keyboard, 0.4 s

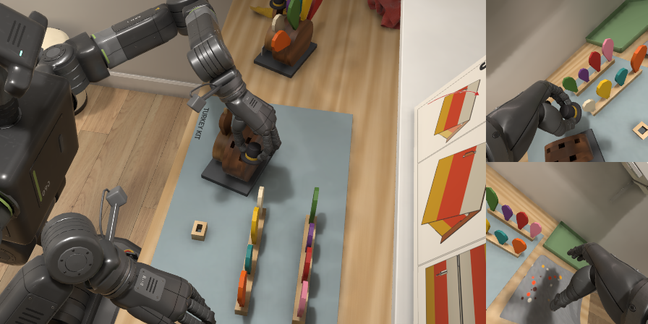R -110 782 325, 0 100 0, 98 0 -19, 96, tips 15 -12 123, 21 106 124, 4 106 125, -13 107 122, -28 104 102. L 22 865 718, -4 100 -7, -92 -1 39, 27, tips 15 -26 124, 22 -68 125, 4 -69 125, -10 -40 66, -21 -39 60. Base. Camera 1073, 0 78 62, 100 0 0

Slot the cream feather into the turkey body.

L> d15 f76 s34 k3 q10 j1 x1
